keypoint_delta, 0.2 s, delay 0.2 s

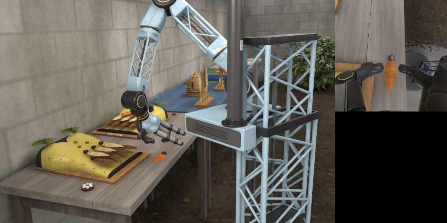R -65 525 1477, 32 84 44, 91 -16 -37, 36, tips 0 -31 158, 30 124 157, 0 28 160, -30 125 157. Base. Camera 1399, -1 25 97, 100 4 0

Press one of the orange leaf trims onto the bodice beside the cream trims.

R513509506501501502507500494t500500500i500500500m500500500r500500500 B500500500
